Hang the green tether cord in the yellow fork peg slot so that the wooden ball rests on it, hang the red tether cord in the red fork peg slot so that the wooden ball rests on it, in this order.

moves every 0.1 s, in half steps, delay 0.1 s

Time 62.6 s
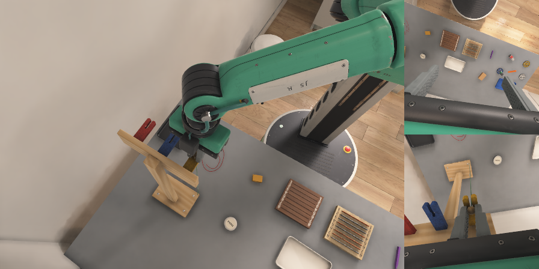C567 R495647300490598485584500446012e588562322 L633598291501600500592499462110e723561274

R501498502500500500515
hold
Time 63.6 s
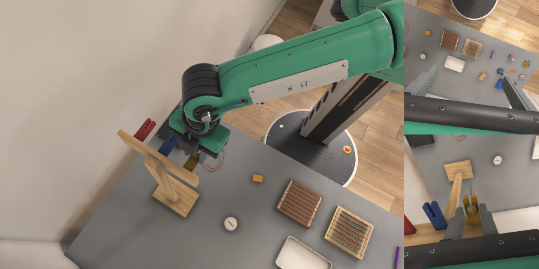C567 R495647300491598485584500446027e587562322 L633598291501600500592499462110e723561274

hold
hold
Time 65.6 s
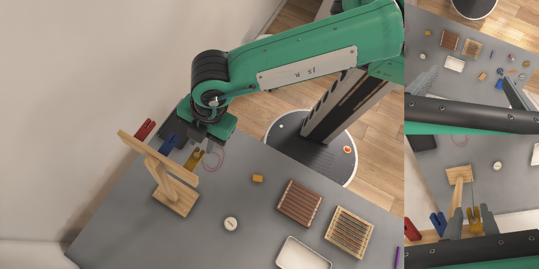C567 R499647307491598485585500448030e591559324 L633598291501600500592499462110e723561274

R526562550504484499500
R521576547504480499500
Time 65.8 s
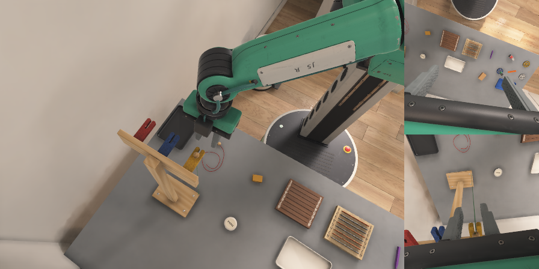C567 R502652312492599486588500452030e591557326 L633598291501600500592499462110e723561274

R517588544504478499500e462512496
R516592541504476499500e453512498
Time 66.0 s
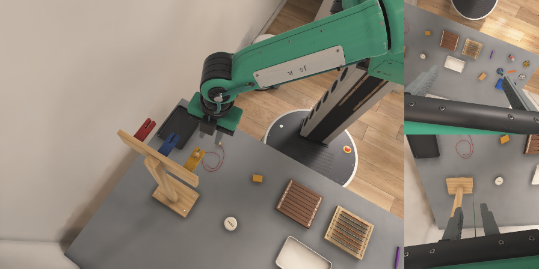C567 R504661317493599487591501459030e589558325 L633598291501600500592499462110e723561274

R516594542504476499500e447518496
R516592542506476500500e443522495
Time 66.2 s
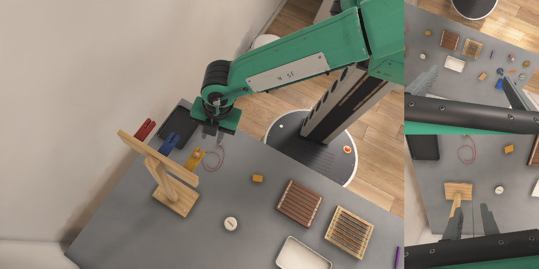C567 R506671321495599488595501467030e584559326 L633598291501600500592499462110e723561274

R516592542506476500500e449538482
R516592540504476499500e465564460
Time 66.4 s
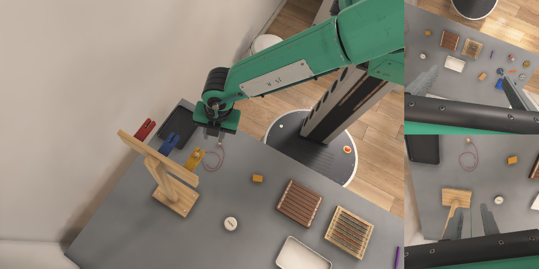C567 R507682325496599490597502476030e578561325 L633598291501600500592499462110e723561274

R516594540504476499500e480588443
R516592540504476501500e483592446
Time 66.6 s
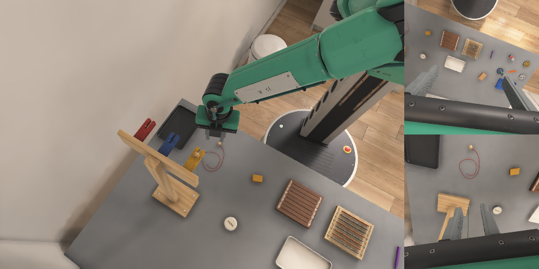C567 R509692330497600491599501484030e574567322 L633598291501600500592499462110e723561274

R516592540504476501500e482594452
R516592541504476501500e486604453
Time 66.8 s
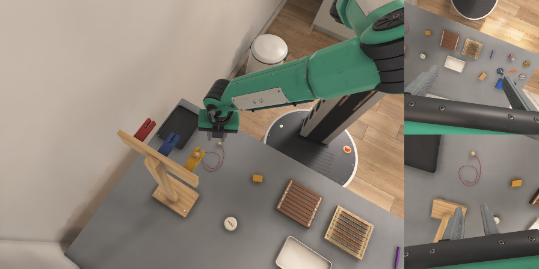C567 R510702333498600493600502493030e572576316 L633598291501600500592499462110e723561274

R514592541504476499500e492614454
R514594541504474499500e499622458
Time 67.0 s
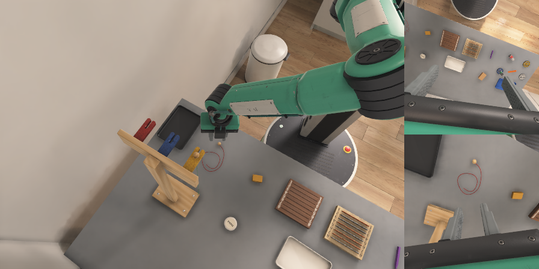C567 R512712338499600494600501502030e570586312 L633598291501600500592499462110e723561274

R514594539504474501500e493612471
R514594539506476502500e497612479
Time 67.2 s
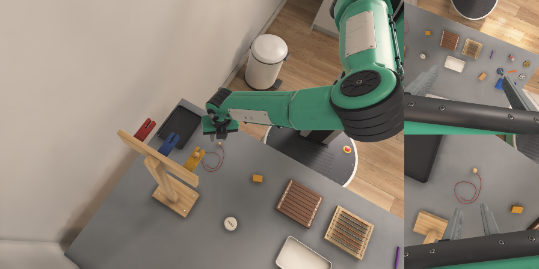C567 R513722342500600496599501512030e569599307 L633598291501600500592499462110e723561274

R513590535504480501500e505612483
R513590530504482499500e500608492
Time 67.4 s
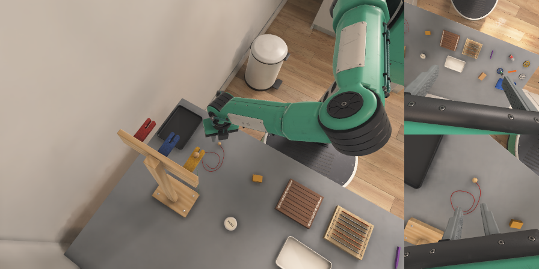C567 R514732346500600498598501520030e568610305 L633598291501600500592499462110e723561274

R510582523502486501500e501592498
R507574519502490501500e515592498
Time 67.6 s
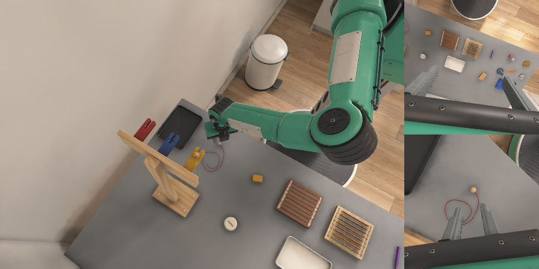C567 R516742349500600500597500526030e568622304 L633598291501600500592499462110e723561274

R506558510e519574499
R503544505500498500500e507554504
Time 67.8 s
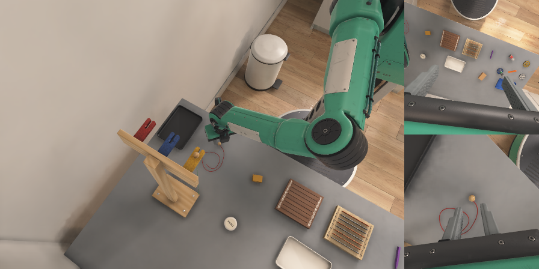C567 R516749350500600500596500529030e569632304 L633598291501600500592499462110e723561274

R501528502e499528504
R501516502
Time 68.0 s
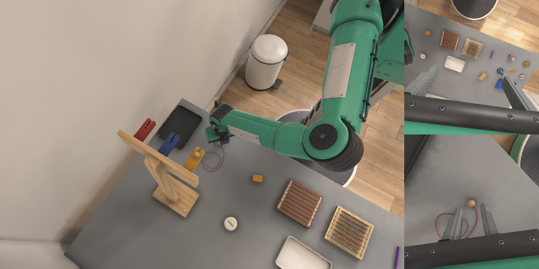C567 R516754351501600500596499530030e570638304 L633598291501600500592499462110e723561274

R502506501
hold
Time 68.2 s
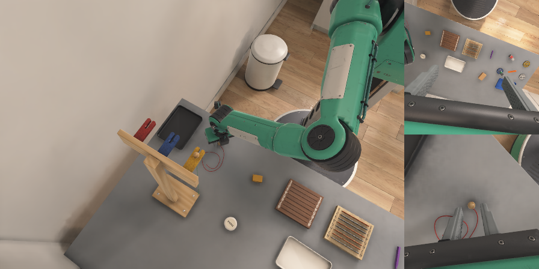C567 R516755351500600500596500529030e570639305 L633598291501600500592499462110e723561274

hold
hold
R501502502
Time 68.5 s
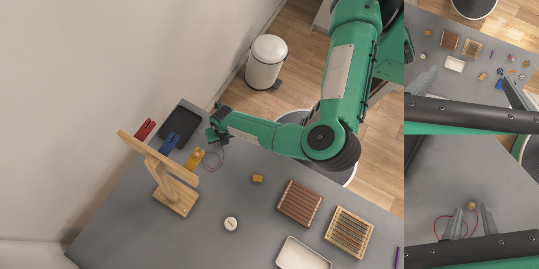C567 R516755350500600500596500529030e570640305 L633598291501600500592499462110e723561274

R501508504
R501514504
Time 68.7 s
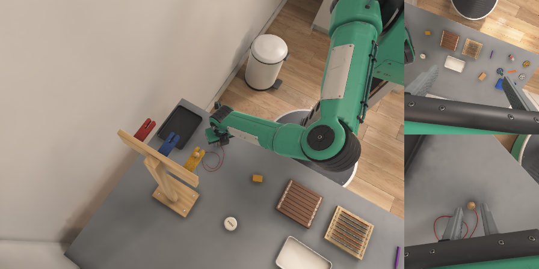C567 R516756351500600500596500529030e570640305 L633598291501600500592499462110e723561274

R501516504499498502500
R501512502
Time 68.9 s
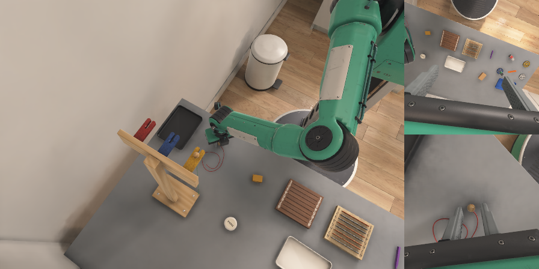C567 R516758351500600500596500530030e570641305 L633598291501600500592499462110e723561274

R501506502
hold
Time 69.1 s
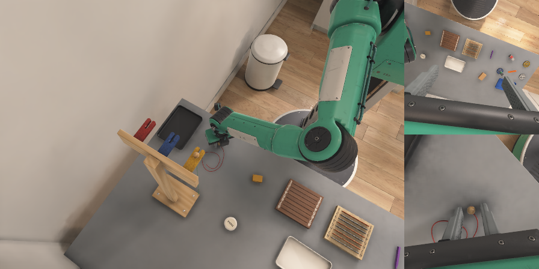C567 R516759351500600500595500530030e570643305 L633598291501600500592499462110e723561274

hold
R502498501500500500470
hold
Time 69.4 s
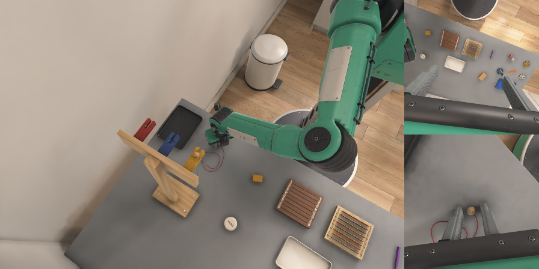C567 R516759351500600500595500530030e570643305 L633598291501600500592499462110e723561274

hold
hold
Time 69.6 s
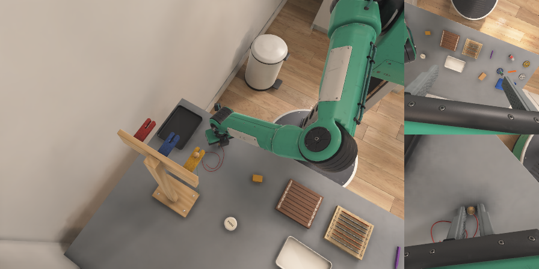C567 R516759351500600500595500530013e570643305 L633598291501600500592499462110e723561274

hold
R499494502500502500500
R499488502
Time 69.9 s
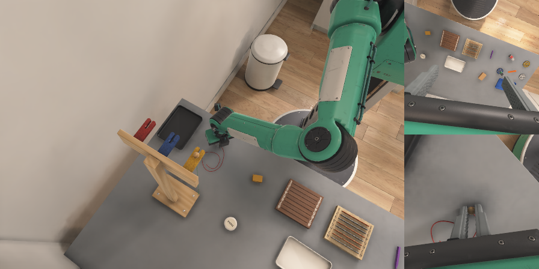C567 R516759351500600500595500530012e570643305 L633598291501600500592499462110e723561274

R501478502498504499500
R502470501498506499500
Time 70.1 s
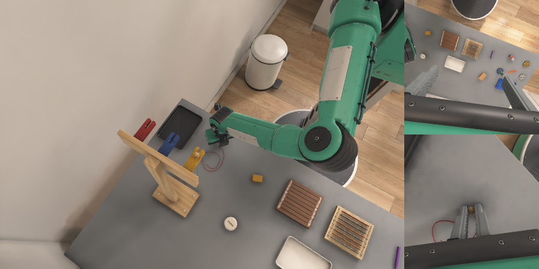C567 R516758351500600500596500529012e570642305 L633598291501600500592499462110e723561274

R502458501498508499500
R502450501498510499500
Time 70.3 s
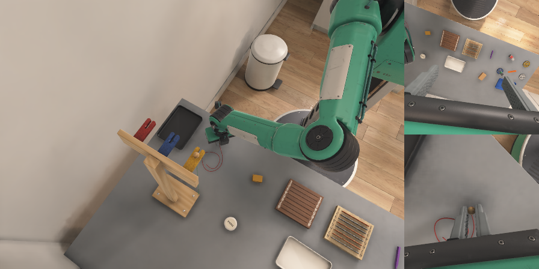C567 R516755351500600499596500527013e570640305 L633598291501600500592499462110e723561274

R500438500498512501500
R496430501498514501500
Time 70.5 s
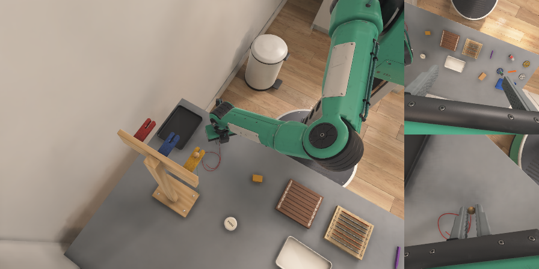C567 R516750351500600499597500524013e570636304 L633598291501600500592499462110e723561274

R492418498496518501500e494428498 Le499502498
R489412495496520499500e491418504
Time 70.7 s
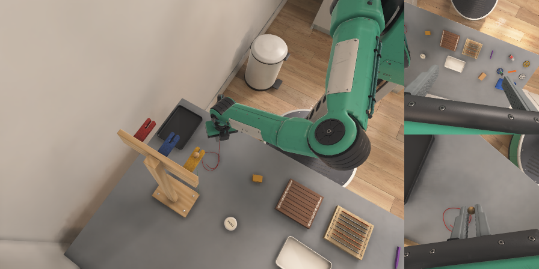C567 R516743351499600498598502519012e571630303 L633598291501600500592499462110e723561274

R483406493496520499500e499418504
R477402492496520499500e502422507
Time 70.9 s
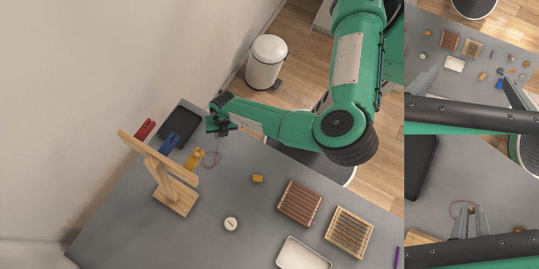C567 R515734350499600496599502512012e570621304 L633598291501600500592499462110e723561274

R472402490496522501500e504424509
R468402487496522501500
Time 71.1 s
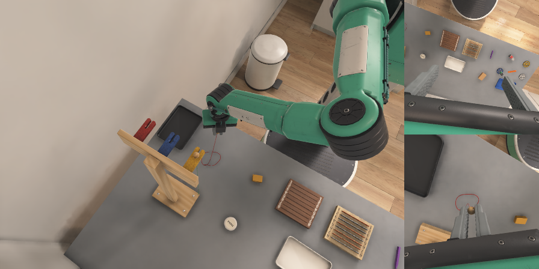C567 R512724349498600495600502504012e570612304 L633598291501600500592499462110e723561274

R464404486496520501500
R461406483496520499500
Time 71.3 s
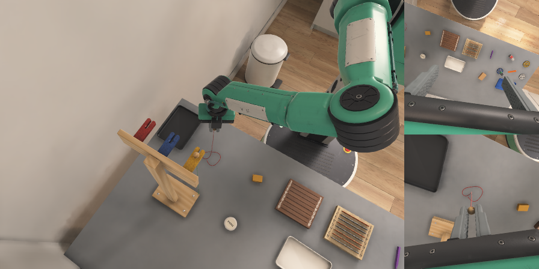C567 R508713347497600493600502496012e570604306 L633598291501600500592499462110e723561274

R457408482496522499500
R453406481496522501500
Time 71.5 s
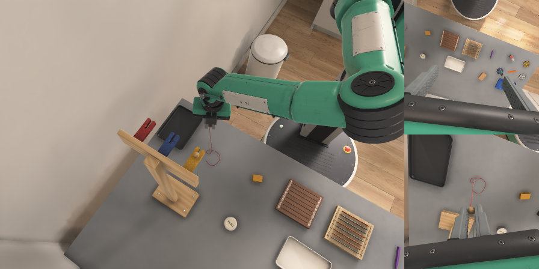C567 R504703346497600492599502489012e571598307 L633598291501600500592499462110e723561274

R453406483496522501500
R453406481496520501500
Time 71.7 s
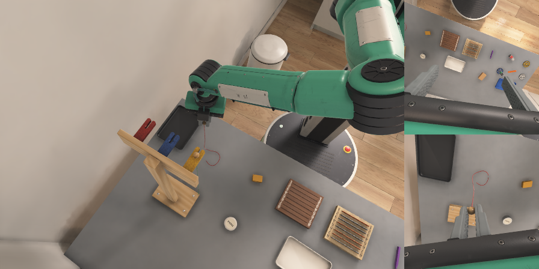C567 R499694344496599491598502480012e572592309 L633598291501600500592499462110e723561274

R455408482496520501500e499460518
R455408482494522500500
